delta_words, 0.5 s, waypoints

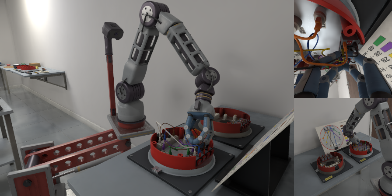R 165 334 610, -28 77 -58, 81 -14 -57, 12, tips 18 -13 147, 18 15 148, -18 5 146, -18 -4 146. Base. Camera 414, -1 27 96, 100 2 0

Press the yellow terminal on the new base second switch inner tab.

R down 3 near 3 tipaway 0 open 9t500500500i500508498m500449446r500552445
